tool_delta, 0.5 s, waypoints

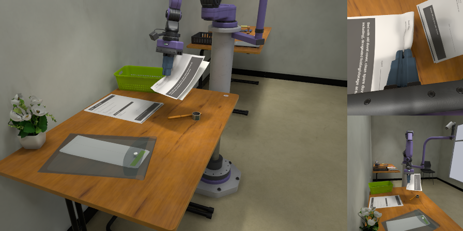R -29 330 1012, -13 97 -20, -82 1 57, 2. Camera 526, 0 46 89, 100 0 0

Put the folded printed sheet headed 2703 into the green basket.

R400643448477495549498
